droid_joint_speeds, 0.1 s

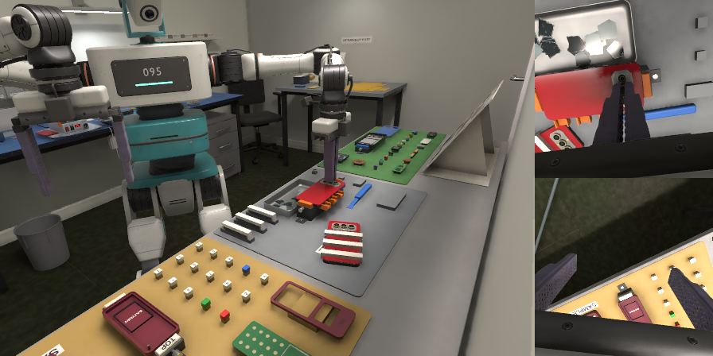R joints 105 26 -91 78 -78 98 -127, 521 -131 190, 0 0 -100, 0 100 0, 128. L joints 96 76 -99 103 91 -87 63, 418 420 64, 0 0 -100, -58 81 0, 4. Torso joints 311. Camera 1133 40 417, -88 25 -40, 29 96 -5

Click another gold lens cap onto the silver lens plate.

[0.00, -0.01, 0.00, -0.02, 0.00, 0.00, -0.01, 0.00, -0.08, -0.01, -0.03, -0.02, -0.04, 0.10, -0.01, 0.95, 0.000]
